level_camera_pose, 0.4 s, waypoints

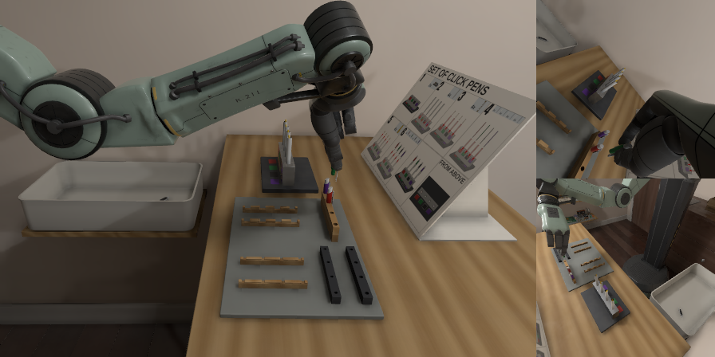R 129 258 631, 28 96 10, 0 -10 99, 0, tips 19 43 149, 22 68 150, 8 54 76, -14 51 68. Camera 1225, 1 43 90, 100 -3 0
R532565408528596510500490599000t500500500i500500500m500500500r500500500

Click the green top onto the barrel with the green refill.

R528550422528596497542491590000t501508498i501492497
